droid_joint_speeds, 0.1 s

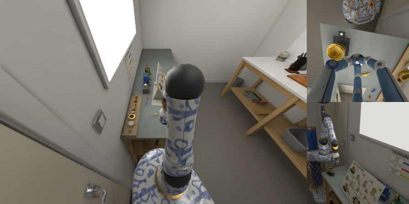R joints 16 15 -10 130 5 36 -74, 370 -139 116, 1 1 -100, 71 70 1, 7, tips 0 -14 145, 10 5 146, -9 5 146. Torso joints 583. Base. Camera 14 117 759, 64 -29 -71, -42 -91 0

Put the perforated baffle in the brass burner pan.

[0.32, 0.08, -0.23, -0.11, 0.11, 0.05, -0.05, 1.00, 0.000, 0.000, 0.000, 0.000, 0.000, 0.000, 0.000, 0.000, 0.000, 0.000, 0.000, 0.000, 0.00]
